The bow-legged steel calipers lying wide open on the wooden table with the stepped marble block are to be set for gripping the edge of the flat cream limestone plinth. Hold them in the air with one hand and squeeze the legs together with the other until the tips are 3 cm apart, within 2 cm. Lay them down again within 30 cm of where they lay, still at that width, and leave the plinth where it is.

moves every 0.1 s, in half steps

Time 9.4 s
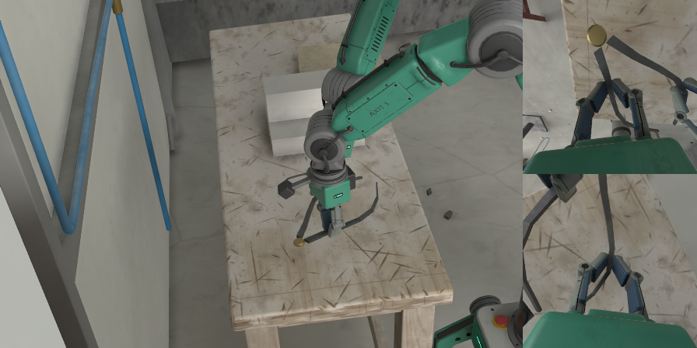C540 R503760546471587460419500558007e561654614 L507757516501600499460501592009e575652506

R507494488498498500500
R505494490498498500516
R502494500498494500500
R497496512498492500532
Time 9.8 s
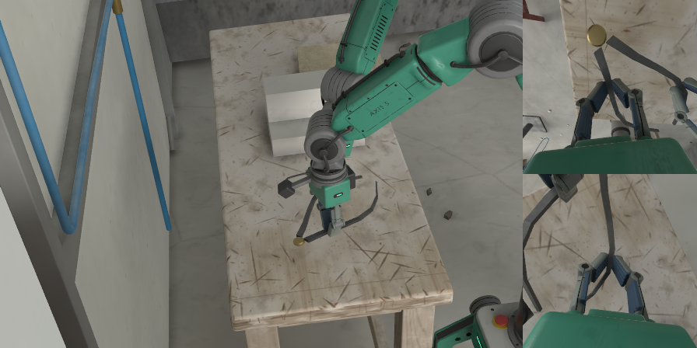C540 R503760546472587459418500557008e560655615 L507757517500600500460500592009e575652506

R497496512498494500500
hold
hold
R504494500
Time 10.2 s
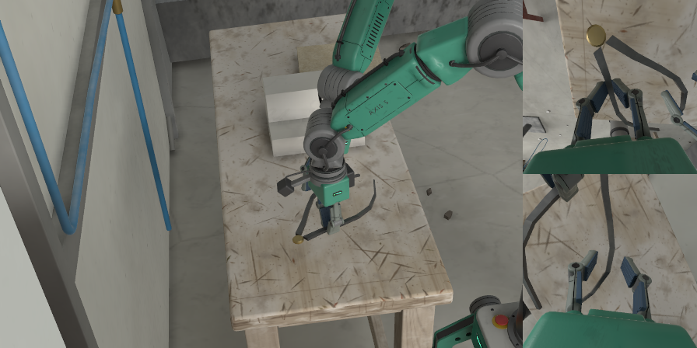C540 R502760548473587458417500555040e559655619 L507757518500600500460500592009e575652507

R508482508
R513466517
R518446529 L504500502
R522436539500500500540 L504510502
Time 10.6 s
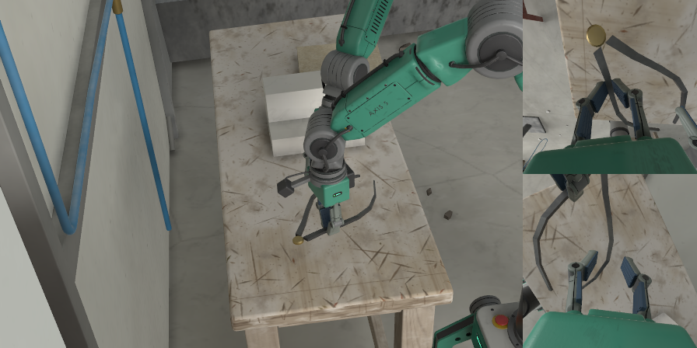C540 R504753551472586458417500555040e562650623 L507757518500600500460500592009e575652507

R518444547500500500540 L504530502
R513458549500498500540 L502546500
R507468548500498500540 L500556500
R504474544500500500540 L500560500
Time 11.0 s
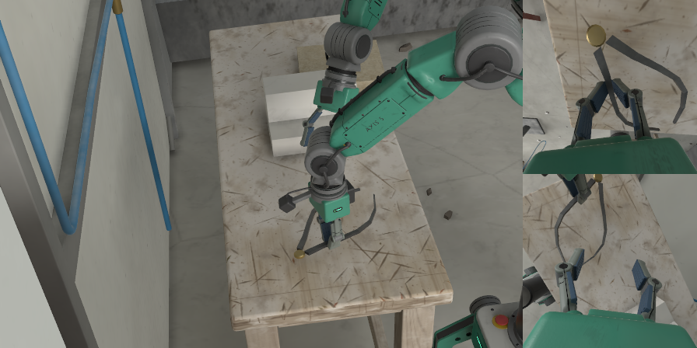C540 R507743562472586457416500555080e567644634 L507769518500600500460500592009e571657507

R506478538500500498540 L504558500
R506480532500500498536 L504552500
R503486520 L502540500
R502494508 L502526500
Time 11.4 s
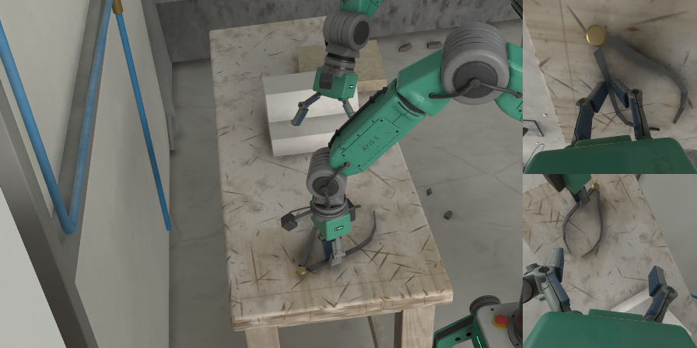C540 R507740568473586457416501555116e568642641 L507779519500600500460500592009e567664508

L502512498
R504496498 L504506498
hold
hold
hold
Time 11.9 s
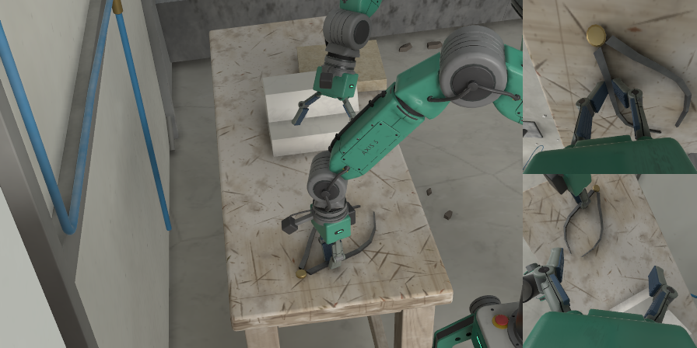C540 R507740568473586457416501555116e568642642 L507781518500600500460500592009e566666508

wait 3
R502498498
hold
R502496498
R502496498
hold
L502500498500500500526
hold
hold
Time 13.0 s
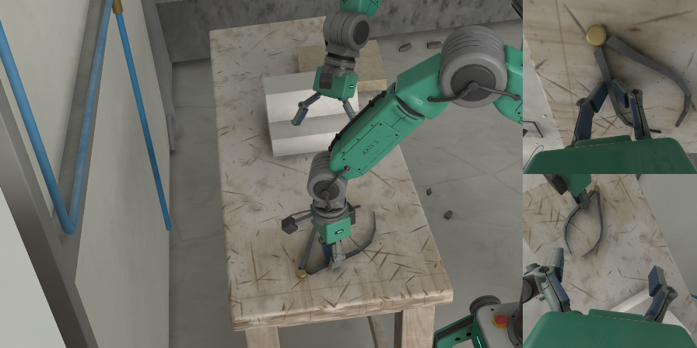C540 R507740568473586457416501555116e568642641 L507781518500600500460500592011e566666508

hold
hold
hold
L504490498
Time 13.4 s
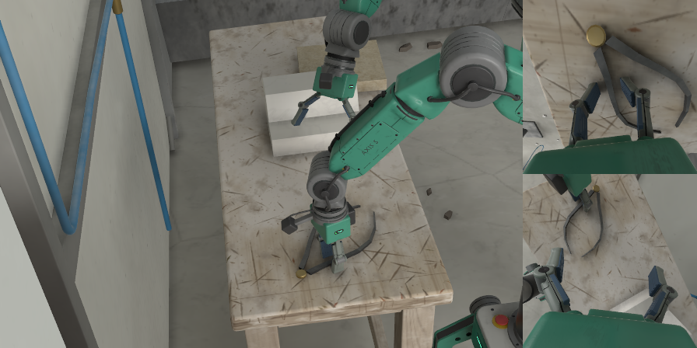C540 R507740568473586457416501555116e568642641 L507781519500600500460500592035e566666508

L504472498
L502442498500500500540
L502412500500500500540
L502394500500500500540
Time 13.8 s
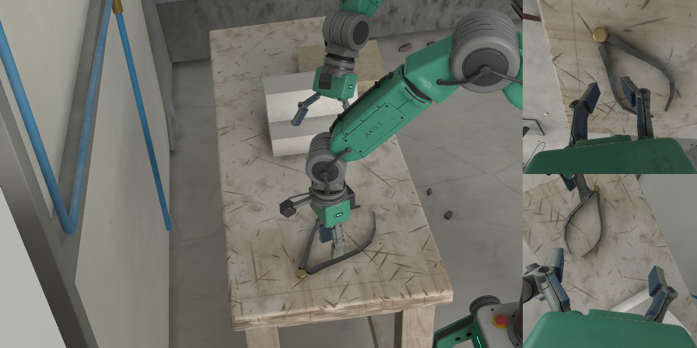C540 R507740568473586457416501555116e568642641 L507767518500600500460500592037e570659508

L502392500500500500540
L502406498500500500540
L502430498500500500540
L502458498500500498531
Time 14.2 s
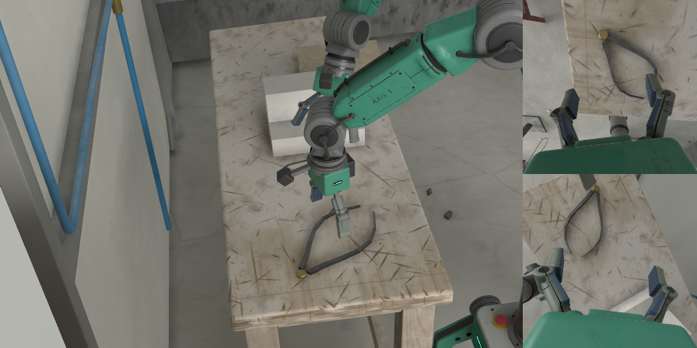C540 R507740568473586457416501555116e568642641 L507750518500600500460500592109e577649507

hold
hold
hold
hold
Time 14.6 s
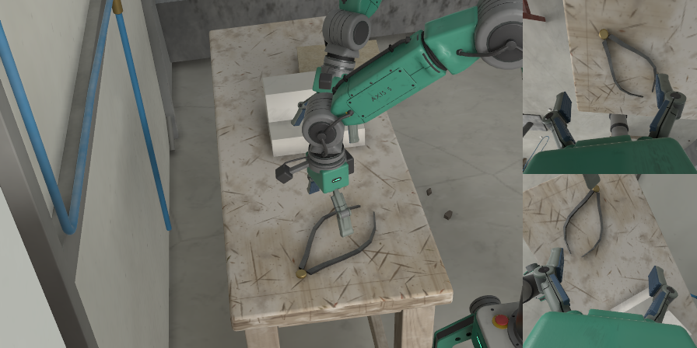C540 R507740568473586457416501555116e568642641 L507749518500600500460500592115e578648507

L504496500
hold
hold
hold
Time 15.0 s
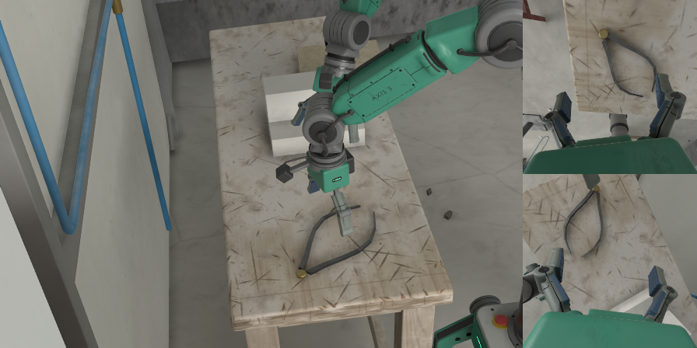C540 R507740568473586457416501555116e568642641 L507749519500600500460500592115e578648507

L502498498
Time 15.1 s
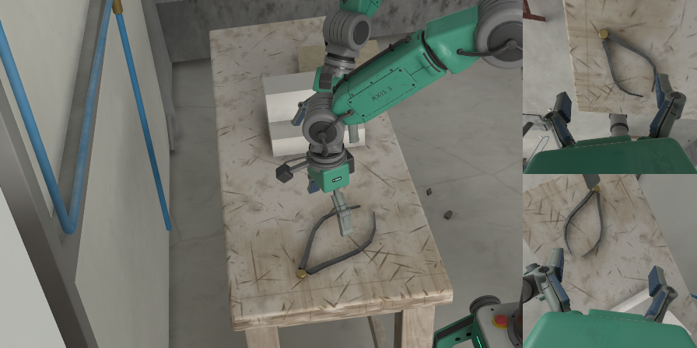C540 R507740568473586457416501555116e568642641 L507749519500600500460500592115e578648507

done
